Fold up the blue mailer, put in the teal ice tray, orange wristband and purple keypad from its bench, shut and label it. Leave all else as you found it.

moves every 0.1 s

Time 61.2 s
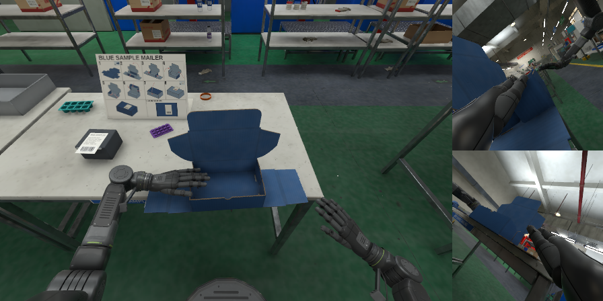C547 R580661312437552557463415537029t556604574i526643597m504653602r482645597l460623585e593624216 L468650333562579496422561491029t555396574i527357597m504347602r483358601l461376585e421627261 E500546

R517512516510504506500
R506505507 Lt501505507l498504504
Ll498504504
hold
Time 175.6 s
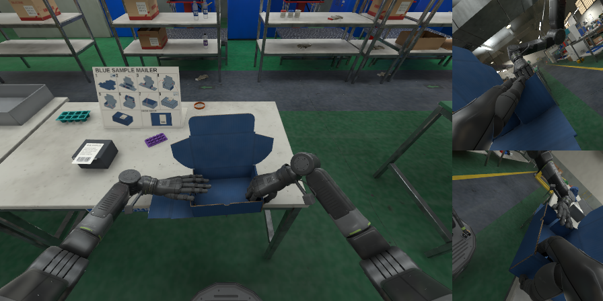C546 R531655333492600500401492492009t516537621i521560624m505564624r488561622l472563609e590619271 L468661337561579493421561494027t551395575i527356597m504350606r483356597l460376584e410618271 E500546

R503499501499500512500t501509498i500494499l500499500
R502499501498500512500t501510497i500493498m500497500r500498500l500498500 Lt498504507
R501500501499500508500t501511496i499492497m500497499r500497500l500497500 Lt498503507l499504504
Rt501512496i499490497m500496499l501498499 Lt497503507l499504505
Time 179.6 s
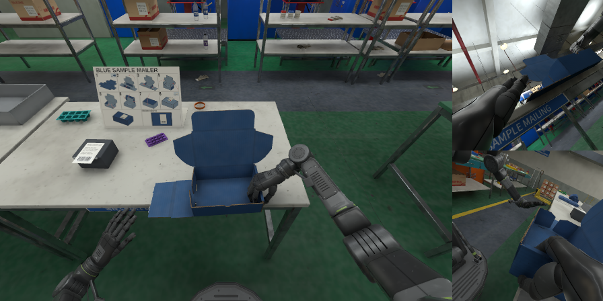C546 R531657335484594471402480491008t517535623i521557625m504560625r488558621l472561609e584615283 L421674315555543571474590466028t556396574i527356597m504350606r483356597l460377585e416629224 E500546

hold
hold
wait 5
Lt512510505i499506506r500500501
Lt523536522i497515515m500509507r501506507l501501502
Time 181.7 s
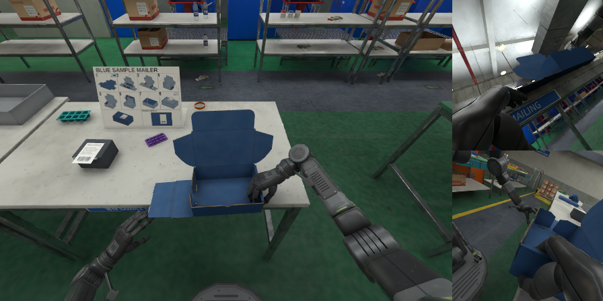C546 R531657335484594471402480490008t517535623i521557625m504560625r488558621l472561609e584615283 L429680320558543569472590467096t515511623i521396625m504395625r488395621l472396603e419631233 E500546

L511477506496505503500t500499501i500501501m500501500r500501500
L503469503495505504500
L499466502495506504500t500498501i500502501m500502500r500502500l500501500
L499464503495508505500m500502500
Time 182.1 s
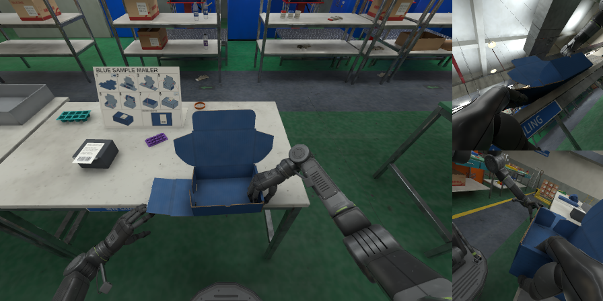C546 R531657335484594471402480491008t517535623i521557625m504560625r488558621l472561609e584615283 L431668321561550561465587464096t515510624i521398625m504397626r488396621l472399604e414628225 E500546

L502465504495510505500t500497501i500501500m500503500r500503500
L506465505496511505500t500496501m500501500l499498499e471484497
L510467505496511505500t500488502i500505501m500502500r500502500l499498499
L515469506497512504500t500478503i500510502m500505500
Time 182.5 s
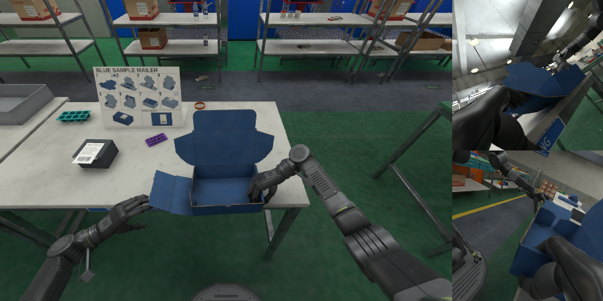C546 R531657335483594471402480491008t517535623i521557625m504560625r488558621l472561609e584616283 L434654322565559548453581465088t515504625i521400626m504401626r488399621l473402606e402622223 E500546

L519472508498514503500t500481502i500510502r500502500l500499500
L523476509499515502500t500481500i500510501m500505500
L527480510499516501500t500493499i500504500m500502500r500502500
L530484510500516500500t500504499i500499499m501500500
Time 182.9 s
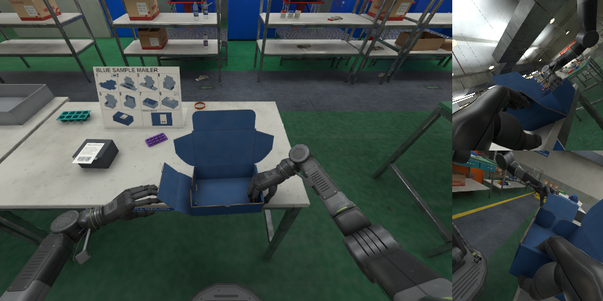C546 R531657335483594471402480491008t517535623i521557625m504560625r488558621l472561609e584615283 L443644324572562532444579475055t515481627i521413628m504408626r488401621l472401605e397619232 E500546

L531487511500516500500t500523498i500490498m500494500
L532492510500515500500i500490498l500501500e503500531
L533495510500513500500i500490498
L534498509500512500500i500493498
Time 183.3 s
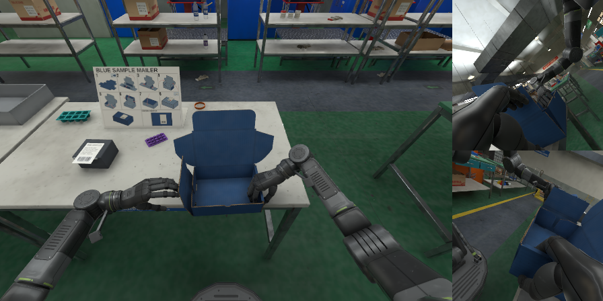C546 R531657334484594471402480491008t517535623i521557625m504560625r488558621l472561609e584616282 L456640327577562516440579488084t515502625i521404626m504403626r488402621l472402605e398620245 E500546

L535502508500510500500t500502499i500497499r500501500
L534506507500508500500t500496501i500503501m500501500l500500501
L532509506499506501500t500487502i500509502m500504500r500504500l500502502
L527510505499503504500t501473501i500516502m500506500
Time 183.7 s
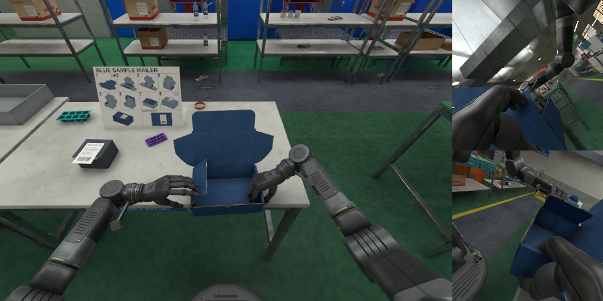C546 R531657334484594471402480491008t517535623i521557625m504560625r488558621l472561609e584616282 L470642329579562506439579496079t515499626i521405626m504405625r488404621l472402606e405622255 E500546

L520509504499501507500t501475499i500514501m500506500r500505500l500505502
L513508502499500510500t501471495i500516499m500508499
L509508502499500511500t501478495r500504500l500502501
L509508502500500511500t501478494i500517497m500511499r499505500l500501500
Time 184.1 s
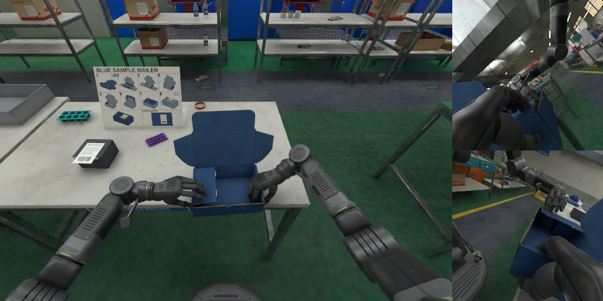C546 R532657335484594471402480491009t517534624i521557625m504560625r488558621l472561609e584615283 L475645329570571504429570495048t516479625i521418626m504414625r488409621l473410609e405622257 E500546

Rt499504499 L509506503500500511500t500488497i500510499m500507500r500504500l500502500
L509506503499500511500t499500500i500500501m500499500r500499500l500501500e492493505
L507507502499500511500t499500502i500499501m500497501r501500500l500503501
L506509501499500511500t499500501i500499500m500497500r500499500l500501501
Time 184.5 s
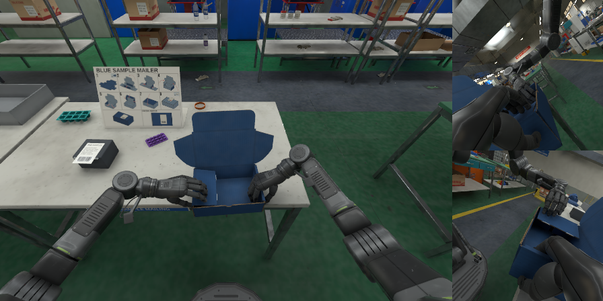C546 R532657335484594470402480491009t516534624i521557625m504560625r488558621l472561609e584615283 L475647330558582504419558495046t518479625i521418626m504417625r488411621l473412609e402618259 E500546

L505510501499500511500i500502500m500499500
L503509501499500511500t499498500i500502500m500499500r500501500
L502509501499499511500t498496499i500500499m500501501r500504500l500501500
L501508501499499511500t499492498i500503499m500502500r500509500l500507499
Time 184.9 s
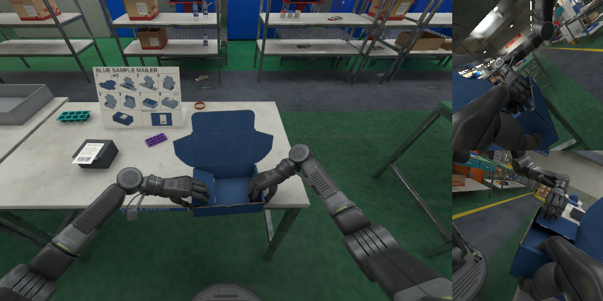C546 R531657335484594470402480491009t516534624i521557625m504560625r488558621l472561609e584615283 L475649329545589503411545494048t516479625i521416626m504416625r488412621l473413610e399616261 E500546

L501506501499500511500r500509500
L501504501499500510500i500504500m500502500
L500504501499500510500m500502500
L500504501499500509500t501496499
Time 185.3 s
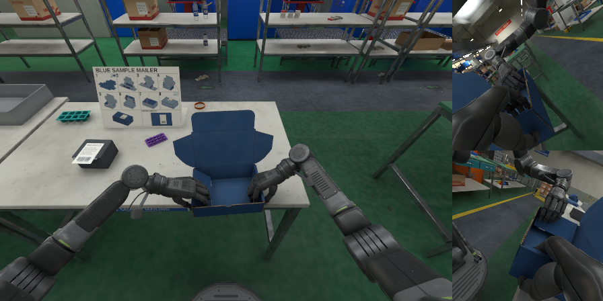C546 R531657335484594470402480491009t516534624i521557625m504560625r488558621l472561609e584615282 L475651329531595502405531494041t516475624i521419625m504418625r488421621l473419609e398614264 E500546

L500504502499500509500i500503500r500502500l500501500
L500504502499500510500t501497500m500501500
L500505502499500511500i500503500
L501505502499500512500m500501500l500501500
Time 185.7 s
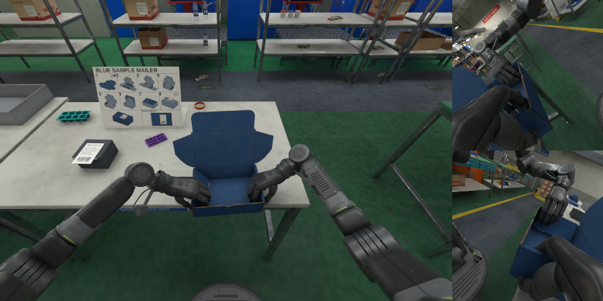C546 R531657335484594470402480491009t516534624i521557625m504560625r488558621l472561609e584615282 L474652329518598501402518494037t516472623i521420625m504419625r488422621l473420609e398612268 E500546

L501505501499500513500t500498500i500504500m500502500l500502500
L500506502499500513500t500498500
L500507502499500512500t499496499i500502500m500502500
L500507501499500512500t499496499i500502500m500502500l500501500
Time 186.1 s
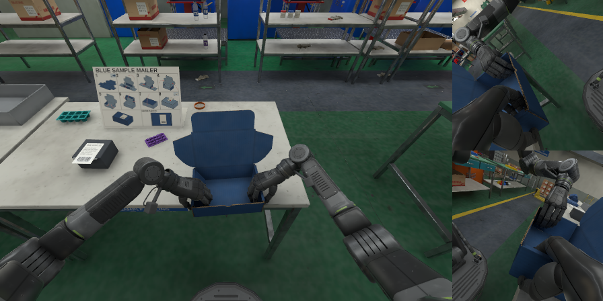C546 R531657335484594470402480491009t516534624i521557625m504560625r488558621l472561609e584615282 L474654329500600500400500494033t516470623i521422625m504421625r488423621l473422609e400611273 E500546

L500505501499500511500l500502500
L500504502499500507500t500497500i500503500m500502500
L500503502500500503500t500496499i500504500m500502500
Lt500495499i500504500m500502500r500501500
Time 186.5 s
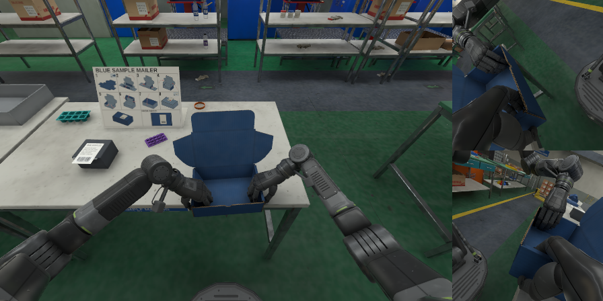C546 R531657334484594470402480491009t516534624i521557625m504560625r488558621l472561609e583615282 L473656329489599500401489494029t516467623i521423625m504423625r488423621l473424609e402610276 E500546

L499501501500500501500t500493499i500505500m500503500l500501500
Lt501492498i500505499
L499502502t501491498i500507499m500504500r500501500l500502500
Lt501491497i499508499m500505499r500502500
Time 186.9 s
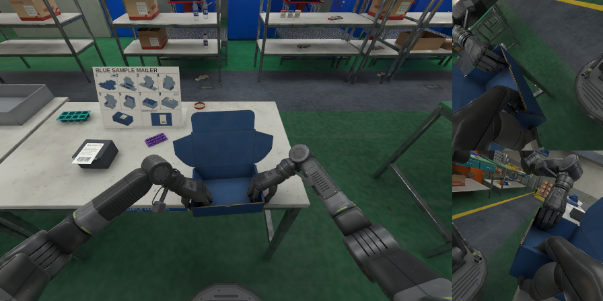C546 R531657334484594470402480491009t516534624i521557625m504560625r488558621l472561609e584615282 L473656329489599500401489493027t516465623i521424625m504423625r488424621l473425609e402610276 E500546

L498502501t501490497i499509499
L497501502500500496500t501488496m500505499
L496500502500500491500t501487496i500509499m501505499r500502500l500501500
L496500502500500488500t502487495i500510498m501506499
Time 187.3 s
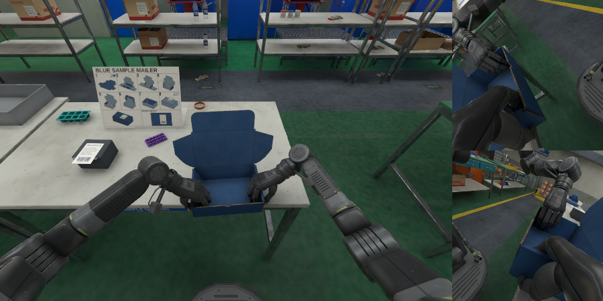C546 R531657334484594470402480491009t516534624i521557625m504560625r488558621l472561609e583615282 L473656329495600500400495494024t515464623i521424625m504424625r488425621l472426609e400611273 E500546

L496499501501500488500t502486495i500512498r500502500
L497499501501500488500t502486495m500507498r500503500
L497499501500500488500t502486495i500513498m500508498l500501500
L496499502500500488500t502485494i500513497r500504499
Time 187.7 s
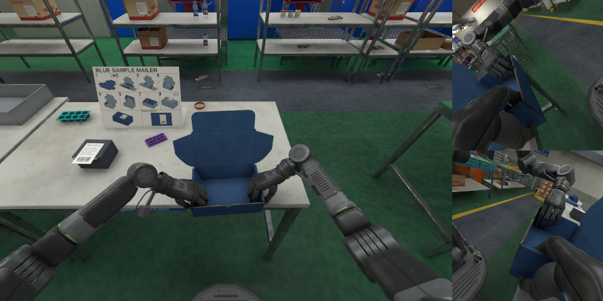C546 R531657334483594470402480491009t516534624i521557625m504560625r488558621l472561609e584615282 L472655329512599501401512494021t515461622i521425625m504425625r488426622l472427609e398612268 E500546

L496499502501500489500t502484494i499514497m500508498
L497499501501499493500
Lt503484494i499515497m500509498r500504499l500502500
Lt503484493i500515496r500504499l500503500
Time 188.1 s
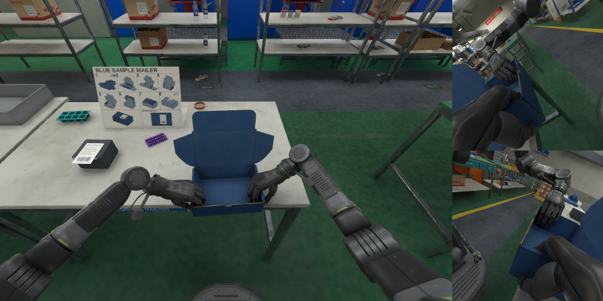C546 R531657334483594470402480491009t516534624i521557625m504560625r488558621l472561609e584615282 L471655329522597502403522493015t515458621i521429625m504428625r488428621l472427609e397613265 E500546

Lt504483492i500515496m500508497r500504499
Lt504481491i500514496m500508497l500503500
L501500502t504480491m500507498r500503500
Lt504480491i499513496l501503500
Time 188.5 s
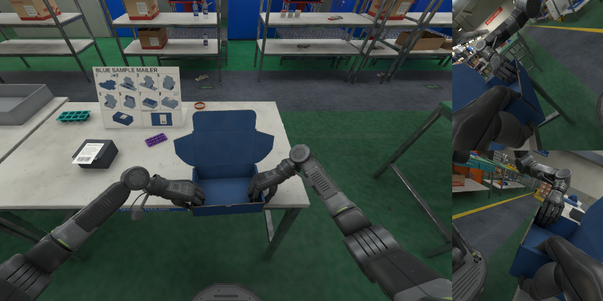C546 R531657334483594470402480491009t516534624i521557625m504560625r488558621l472561609e584615282 L471655329522597502403522493010t515457621i521432624m504432624r488431620l472430609e397613265 E500546

Lt504479490i499514496m500506498r500503500
Lt504477489i499514496m500507498r500503500l500503500
Lt504476488i500514496r500503500
Lt505475487i500514496m500506498r500503500l500503500
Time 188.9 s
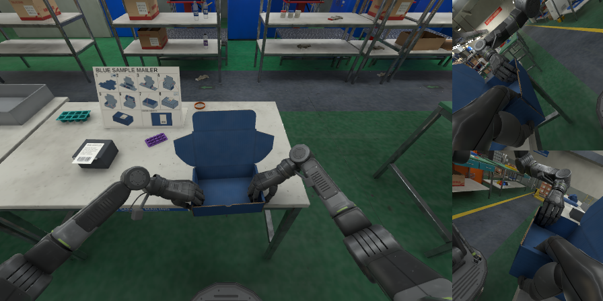C546 R531657334483594470402480491009t516534624i521557625m504560625r488558621l472561609e584615282 L471655329522598502403522494006t515456621i521435624m504435624r488433621l472431609e397613265 E500546

L502499502499500499500t505474486i500514496m500506498r500503500
L503499503497500500500t505473485i499514495r500503499
L505499503496500501500t505472485i499514495m500506498r500503499l500503500
L506499504496500502500r500503499
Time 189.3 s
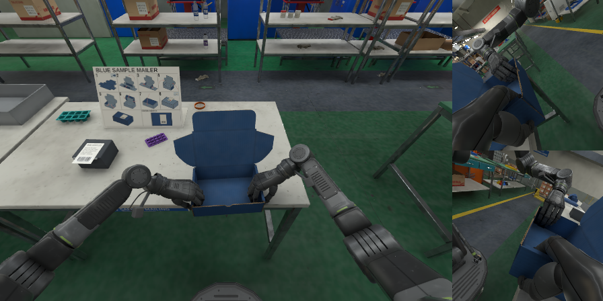C546 R532657335483594470402480491009t516534624i521557625m504560625r488558621l472561609e584615282 L471655329520598500402520494004t515456621i521437624m504437623r488436620l473433609e398612266 E500546

L507499504496500502500t504477489i499510497m501504499r500501500
L508499504495500502500t503484493i500506498m501501499r500500501
L509499504495500502500t502490496i500502499m501500500
L509499504496500502500t500496499i500501500m499500500r500500499
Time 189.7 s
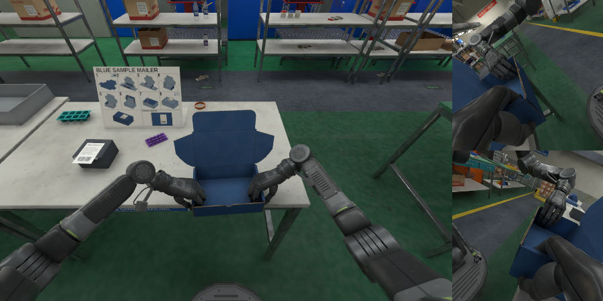C546 R532657335483594470402480491009t516534624i521556625m504560625r488558621l472561609e584615282 L472655329516599494401515494005t517458623i521438624m505437623r488436621l472435609e400612270 E500546

L509499504497500502500t499498499i500499500m499499500r500500499l500499500
L508501503499500506500t499497498i500497500m499498500r500498500l500497500
L507502502502500511500t499495497r500498500
L506503502504500513500i500499500m500500501r500499500l500499500
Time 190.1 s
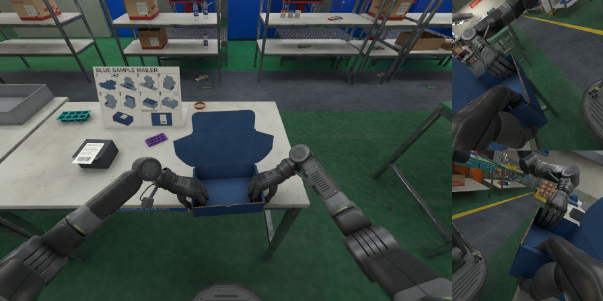C546 R532657335484594470402480491009t516534624i521556625m504560625r488558621l472561609e584615282 L474655330507600493400506494014t517465624i521436624m503436623r488435621l473433609e401611274 E500546

L506504501504500513500i500502500m500502500r500502500
L505504501504500513500t498491497i500504500m500503500l500501500
L505503501504500512500t498502501i500498502m501500502r500500501l500503500
Lt499503501i500500502m501501502r500501501
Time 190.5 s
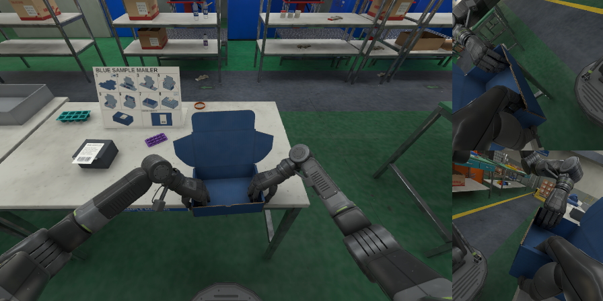C546 R531657335484594470402480491009t516534624i521556625m504560625r488558621l472561609e584615282 L474656329488599499401488494013t516466624i521438624m504437624r488436621l473434609e403610277 E500546

Lt500497499i500498500m500498500r500503501l500503500
L500501502t501483494i500506497m500502498
Lt502477492i499509497m500503498
L500500502t503468485i499513495m500507497
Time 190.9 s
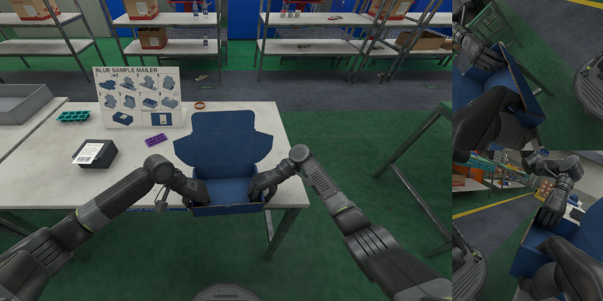C546 R531657334484594470402480491009t516534624i521557625m504560625r488558621l472561609e584615282 L473656329486599500401486493009t516464623i521441623m504438624r488439622l473436609e403610277 E500546

L502499502500500499500t503472486m500505498
Lt504469483i500512495m500504498
L503499501500500497500t504469484i500514495m500505499l500501500
L502498502500500493500m500506498r500502500l500502500
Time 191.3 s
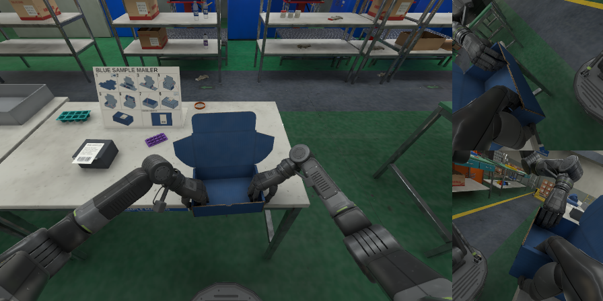C546 R532657334484594470402480491009t516534624i521557625m504560625r488558621l472561609e584615282 L473656329488599500401488493004t516460622i521442623m504441623r488439622l473437609e402610276 E500546

L501498502500501490500i499515494
L500498501501501488500
L500498501501500488500
L500498502501500488500i500516493r500506498
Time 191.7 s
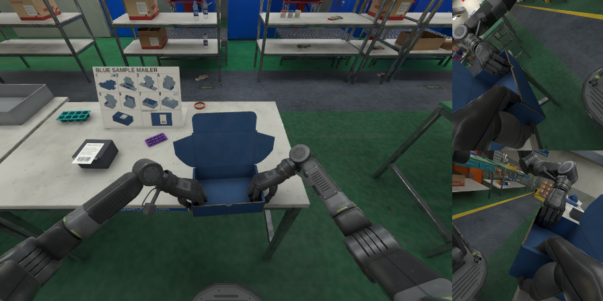C546 R531657334483594470402480491009t516534624i521557625m504560625r488558621l472561609e584615282 L472656329503600501400503494003t516460622i520441624m503441623r488440622l473438609e399610271 E500546

L499498502500500488500
L499498502500500487500
L498499502501500488500t503471484m501507496r501503499
hold
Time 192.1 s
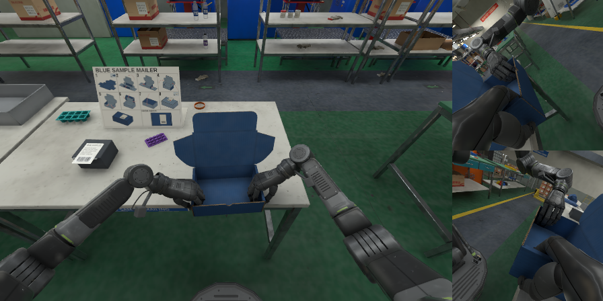C546 R531657334483594470402480491009t516534624i521557625m504560625r488558621l472561609e584615282 L472655329520598501402520495003t516459622i522441624m504440624r487441622l473438609e397612267 E500546

L500499502500499497500
hold
hold
L500499503492501499500t502475487i498514494m500506497r500504498
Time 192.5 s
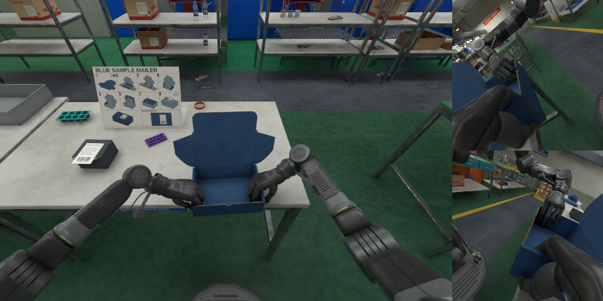C546 R531657334483594470402480491009t516534624i521557625m504560625r488558621l472561609e584615282 L472655329521598501402521495003t516459622i522441624m504440624r488440622l473437609e397612266 E500546

L500500504485502498500t501482492i498510496m500504498
L500501505481503498500t500489496i499507497m500502499r500503499l500501500
L500502505481503499500t500493498i500505498
L500504504486502500500t501495499i500503499m500501500r500501500
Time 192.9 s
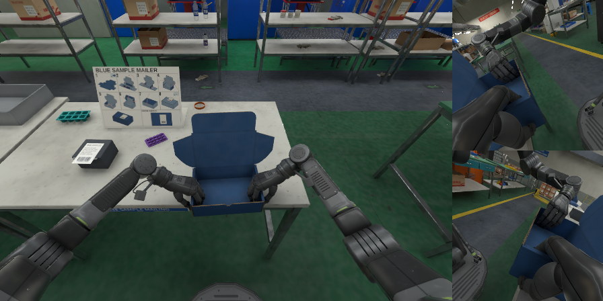C546 R531657334483594470402480491009t516534624i521557625m504560625r488558621l472561609e584615282 L472656330521595476402520495006t515462623i520441624m504441623r488442621l473437609e403611275 E500546

L500508502491500500500t501496499i500502499m501500500r500499500
L500510501494500500500t501496499m500499500
L499513500495500501500t500497499m500498501r500500499l499500500
L499516500494500501500t500498499i500501500m500498501r500501500
